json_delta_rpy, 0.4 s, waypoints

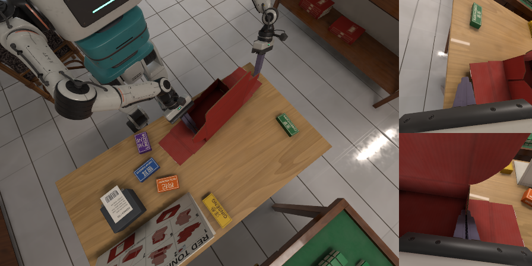R 529 -2 794, 65 6 -76, 0 -100 -8, 2. L 533 427 798, 34 -40 -85, 0 -90 43, 0. Base. Camera 754 -191 1600, -24 23 -94, 70 71 -1

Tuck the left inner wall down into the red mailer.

{"right": {"position": {"x": 0.2, "y": 0.0, "z": -1.0}, "rotation": {"roll": -0.3, "pitch": 0.2, "yaw": 0.0}, "grip": 0.00}, "left": {"position": {"x": -0.5, "y": -21.5, "z": 2.8}, "rotation": {"roll": -4.0, "pitch": 0.0, "yaw": -0.1}}}
